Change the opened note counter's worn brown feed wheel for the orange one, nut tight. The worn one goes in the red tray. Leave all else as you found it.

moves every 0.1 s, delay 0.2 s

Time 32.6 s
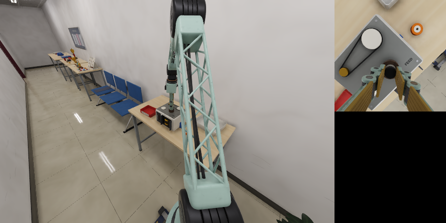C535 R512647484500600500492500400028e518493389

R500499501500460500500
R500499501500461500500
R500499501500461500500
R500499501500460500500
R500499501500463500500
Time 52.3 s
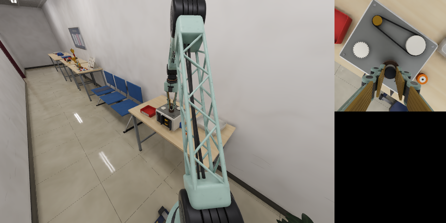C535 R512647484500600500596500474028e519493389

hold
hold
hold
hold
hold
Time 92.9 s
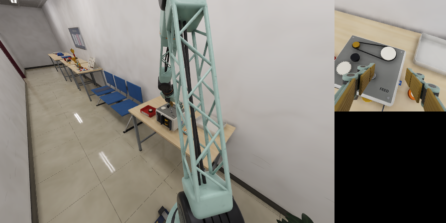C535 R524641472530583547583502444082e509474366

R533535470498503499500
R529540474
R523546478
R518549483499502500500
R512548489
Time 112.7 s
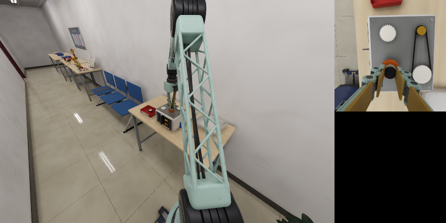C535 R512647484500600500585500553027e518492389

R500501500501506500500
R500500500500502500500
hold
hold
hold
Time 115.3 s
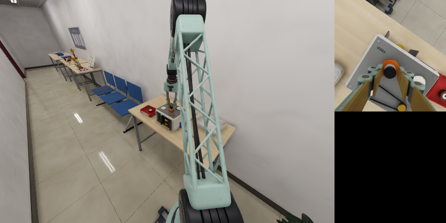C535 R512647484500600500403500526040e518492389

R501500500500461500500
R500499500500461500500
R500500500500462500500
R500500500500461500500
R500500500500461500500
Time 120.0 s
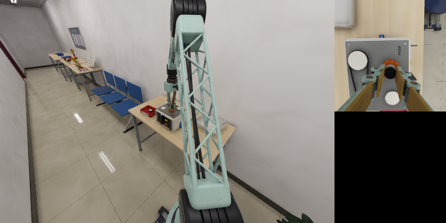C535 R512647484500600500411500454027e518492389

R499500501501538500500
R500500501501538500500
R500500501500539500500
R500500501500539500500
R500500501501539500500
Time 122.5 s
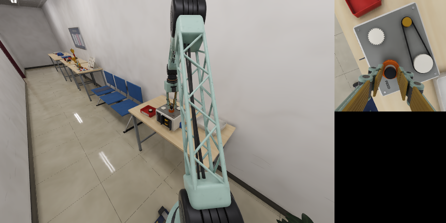C535 R512647484500600500596500527040e519492389

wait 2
R500500500500483500500
R500500500500467500500
R500500500500462499500
R500500500500461499500
R500500500500461500500
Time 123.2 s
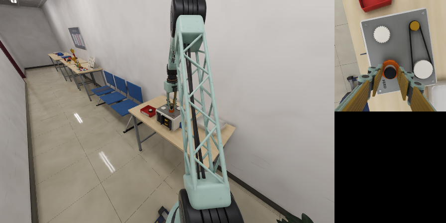C535 R512647484500600500586500551040e519492389

R500500500500461500500
R500500500500461500500
R500500500500461500500
R501500500500462500500
R500500500500461500500
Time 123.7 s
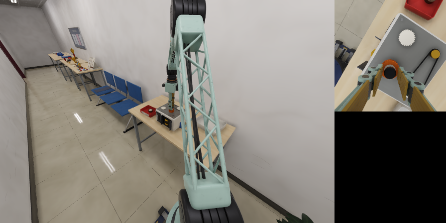C535 R512647484500600500527499596040e518492389

R499500500500461500500
R500500500500462500500
R500500500500462500500
R500500500500461500500
R500500500500461499500
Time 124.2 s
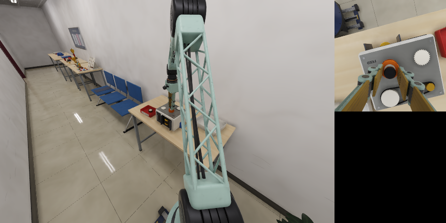C535 R512647484500600501454499589040e519492389

R500500500500461499500
R500500500500461500500
R500500500499461500500
R500500500500462500500
R500500500500462500500
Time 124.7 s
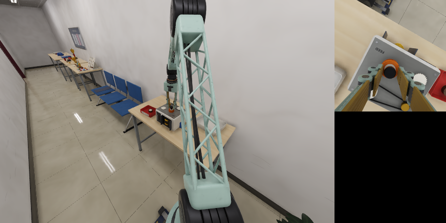C535 R512647484500600501406500533040e518492389

R500500500500461500500
R500500500500461500500
R500500500500462499500
R500500500500461499500
R500501500500461500500
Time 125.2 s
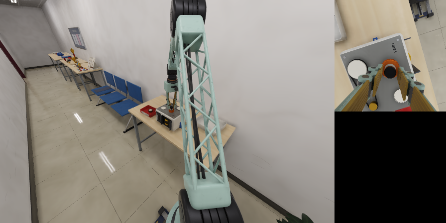C535 R512647484500600500408500460040e519492389

R500500500500462500500
R500499500500462500500
R500500500500461500500
R501501500500461500500
R500500500500461500500
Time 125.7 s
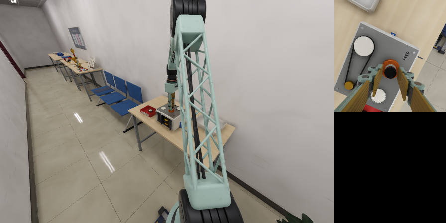C535 R512647484500600500461500408040e518492389

R499500500500462500500
R500500500500462500500
R500500500500461500500
R500500500500461500500
R500500500500462500500
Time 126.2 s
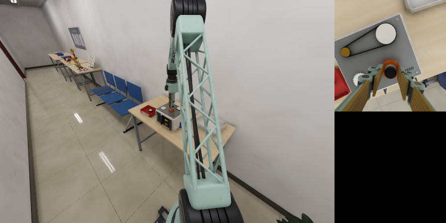C535 R512647484500600500534500406040e519492389

R500500500500462500500
R500500500500461500500
R500500500500464499500
R500500500500472499500
R500500500500480500481
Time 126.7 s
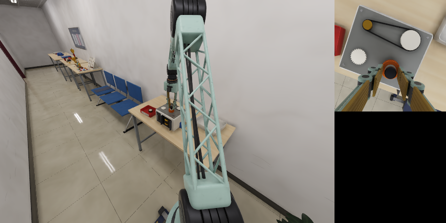C535 R512647484500600500589500455040e519492389

R500500500500490500500
R500500500500497500500
hold
hold
hold
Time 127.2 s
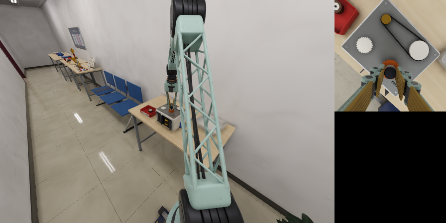C535 R512647484501600500599500486028e518492389

hold
R500500500500517500490
R500500500500534500500
R500500500500539500500
R499500500500539500500
R499500500500539500500
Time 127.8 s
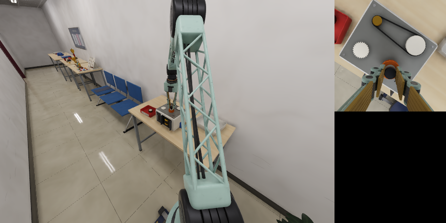C535 R512647484500600500592500461028e518493389

R499500500500538501500
R500500500501538500500
R499500500501539500500
R499500500500539501500
R499500501500539501500
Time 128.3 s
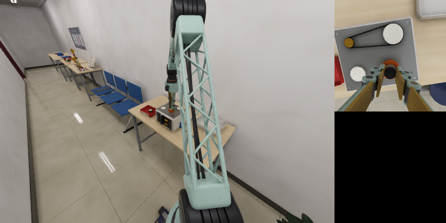C535 R512647484501600500541500409028e518492389

R499500501501539501500
R499500501501538500500
R499500501501538500500
R499500501501539500500
R499500501501539501500
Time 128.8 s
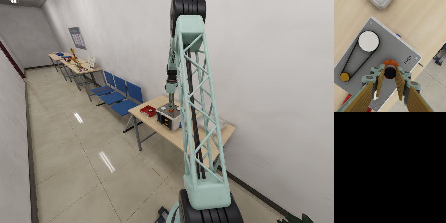C535 R512647484500600500467500406028e518493389

R499500501501539500500
R499500501501539500500
R499500501501539500500
R499500501501539500500
R499500501501539500500
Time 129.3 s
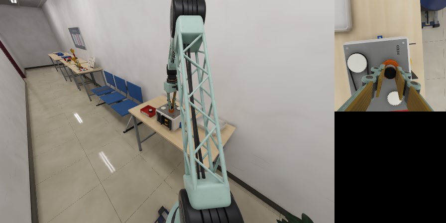C535 R512647484500600500411500454028e518493389

R500500501501538500500
R500500501501538500500
R500500501500539500500
R500500501500539500500
R500500501501539500500
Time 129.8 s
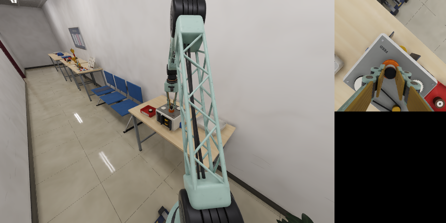C535 R512647484500600500404500527028e518492389

R500500501501539500500
R500500501500539500500
R500500501500538500500
R500500501501539500500
R500500501501539500500
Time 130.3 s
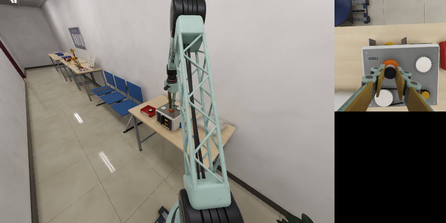C535 R512647484500600500449500586028e518493389

R500500501500539500500
R500500501500538500500
R500500500501538500500
R500500500501539500500
R500500500500539500500
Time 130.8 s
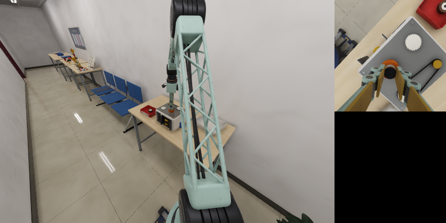C535 R512647484500600500528500596028e518493389

R500500500501539500500
R500500500501539500500
R500500500500536500500
R500500500500529500500
R500500500500519500512
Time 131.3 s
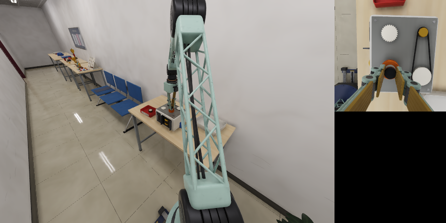C535 R512647484500600500586500551028e518493389

R500500500500510500500
hold
hold
hold
hold
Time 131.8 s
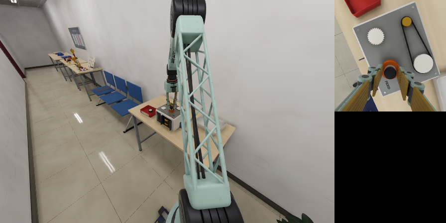C535 R512647484500600500596500527040e518493389

hold
R500500500500483500500
R500500500500467500500
R500500500500461500500
R500500500500461500500
R500500500500461500500
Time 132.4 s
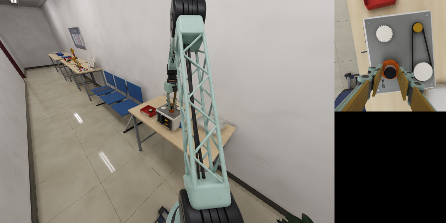C535 R512647484500600500577500563040e518492389

R500500500500461500500
R500500500500461500500
R500500500500461500500
R500500500500461500500
R500500500500462500500
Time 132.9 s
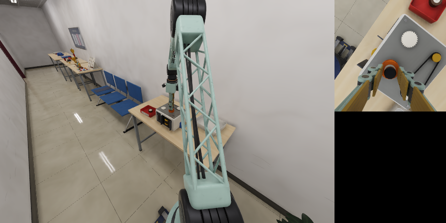C535 R512647484500600500520500598040e519492389

R500500500500462499500
R500500500500461499500
R500500500500461500500
R500500500500461500500
R500500500500462500500
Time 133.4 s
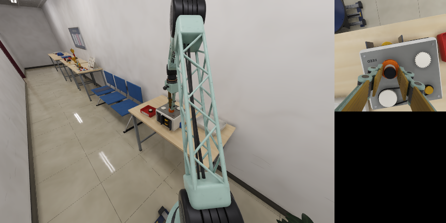C535 R512647484500600500447500585040e518492389

R500500500500462500500
R500500500500461500500
R500500500500461500500
R500500500500462500500
R500500501500462499500
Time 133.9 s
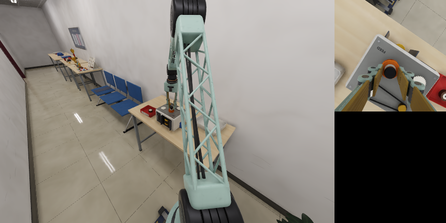C535 R512647484500600500402500518040e519492389

R500500500500461499500
R500500500500461500500
R500500500500461500500
R500500500500462500500
R500500500500462500500
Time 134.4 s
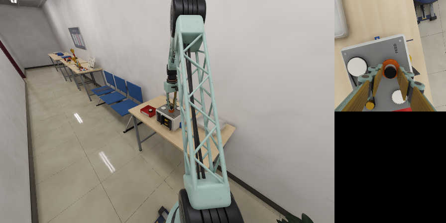C535 R512647484500600501412500453040e518492389

R500500500500461500500
R500500500500461500500
R500500500500461499500
R500500500500461499500
R499500500500462500500
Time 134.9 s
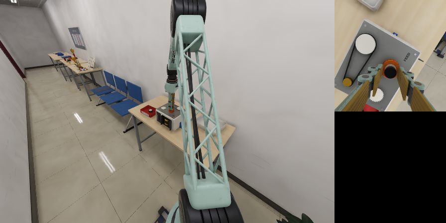C535 R512647484500600500468500405040e519492389

R500500500500462500500
R501500500500462500500
R500500500500461500500
R500500500500461500500
R500500500500461500500
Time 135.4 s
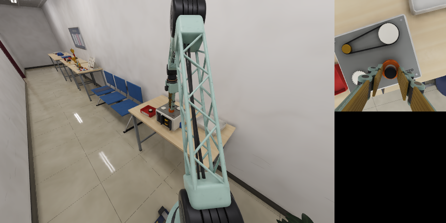C535 R512647484500600500548500412040e518492389

R500500500500462500500
R500500500500462500500
R500500500500464500500
R500500500500471500500
R500500500500481500481
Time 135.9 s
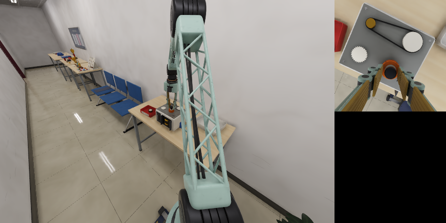C535 R512647484500600500592500462040e519492389

R500500500500490500500
hold
hold
hold
hold
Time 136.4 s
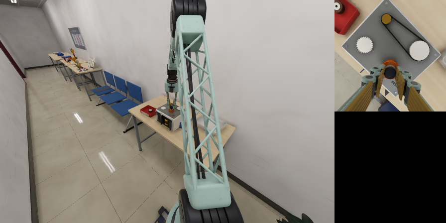C535 R512647484500600500599500486028e519492389

hold
R500500500500517500490
R500500500500533500500
R500500500500538500500
R499500500500539500500
R499500500500539500500
R499500500500539500500
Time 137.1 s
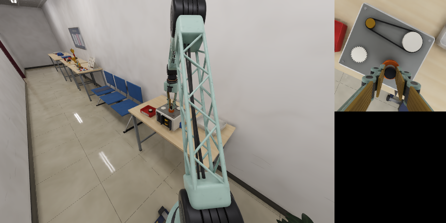C535 R512647484500600500586500448028e519492389

R500500500500539500500
R500500500500539500500
R499500500500538500500
R499500500500539500500
R499500501500539500500
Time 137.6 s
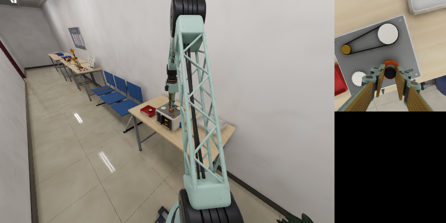C535 R512647484500600500526500404028e518492389

R499500501500538501500
R499500501500539501500
R499500501500539500500
R499500501500539500500
R499500501501539501500
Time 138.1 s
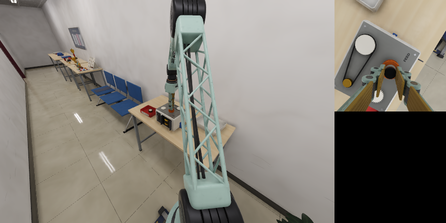C535 R512647484500600500447500415028e518493389

R499500501501539501500
R499500501500538500500
R499500501500538500500
R500500501501539500500
R500500501501539500500
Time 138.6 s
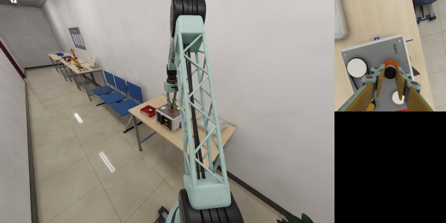C535 R512647484501600499403500474028e518493389

R500500501501539500500
R500500501501539500500
R500500501501539500500
R500500501500539500500
R500500501500539500500
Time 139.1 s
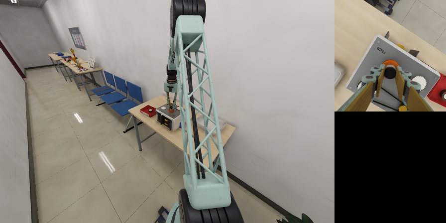C535 R512647484501600500409500541028e518493389

R500501501501539500500
R500501501501539500500
R500501501501538500500
R500501501501538501500
R500501501501539501500
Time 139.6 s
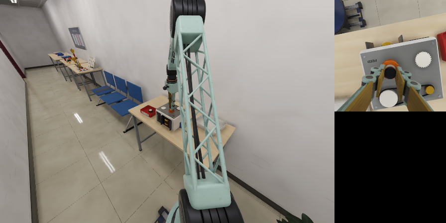C535 R512647484501600500469500595028e518493389

R500501501501539500500
R500501501501539500500
R500501500501539500500
R500501500501539500500
R500501500501539500500
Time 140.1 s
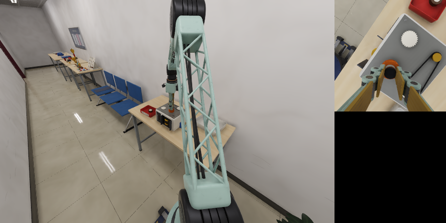C535 R512647484500600500536500593028e518493390

R500501500501539500500
R500501500501536500500
R500501500500528500500
R500501500500520500512
R500501500500510500500
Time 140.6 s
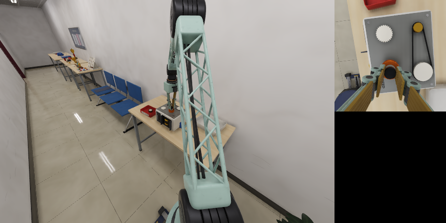C535 R512647484500600500589500545028e518493389

R500501500501503500500
hold
hold
hold
hold
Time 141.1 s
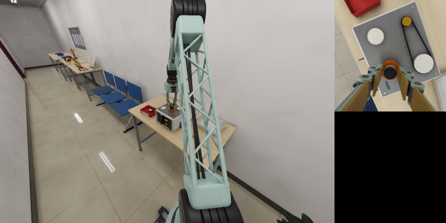C535 R512648484500600501596500527040e518493389

hold
R500500500500483500500
R500499500500466500500
R500499500500461500500
R500500500500461499500
R500501500500461499500
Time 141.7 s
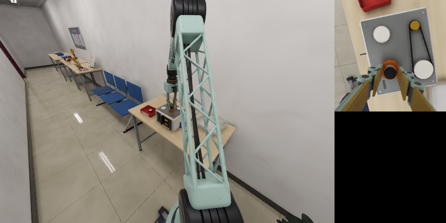C535 R512648484500600501586500551040e519492389

R500500500499461500500
R500500500499461500500
R500500500500461500500
R500500500500462500500
R500499500500462500500
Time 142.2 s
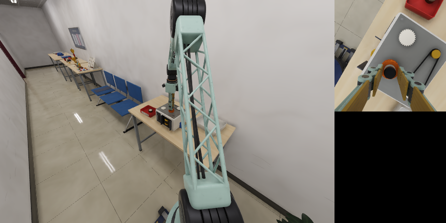C535 R512648484500600500527500596040e518493389

R500500500500461500500
R500500500500461500500
R500500500500462500500
R500500500500461500500
R500500500500461500500
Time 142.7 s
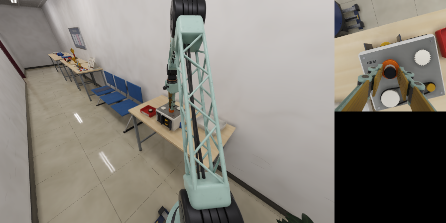C535 R512647484500600500454500589040e518493389

R500500500500462500500
R500500500500462500500
R500499500500461499500
R500500500500461499500
R499500500500461500500
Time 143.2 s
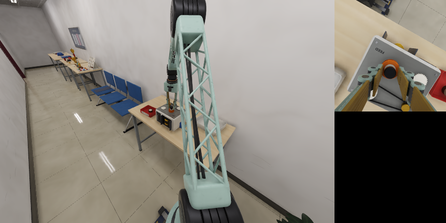C535 R512647484500600500406500534040e519493389

R500500500500462500500
R500500500500462500500
R500500500500461500500
R501500500500461500500
R500500500500461500500
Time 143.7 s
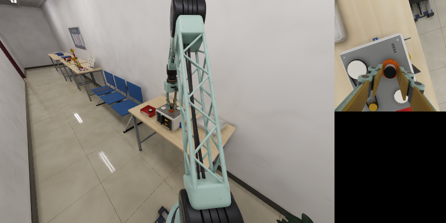C535 R512647484500600500408500460040e518492389

R500500500500461500500
R500500500500462500500
R500500500500462499500
R500500500500461499500
R500500500500461500500
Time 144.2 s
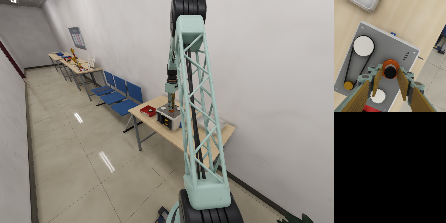C535 R512647484500600500461500408040e519492389

R500500500500461500500
R500500500500461500500
R500500500500462500500
R500500500500462500500
R500500500500461500500
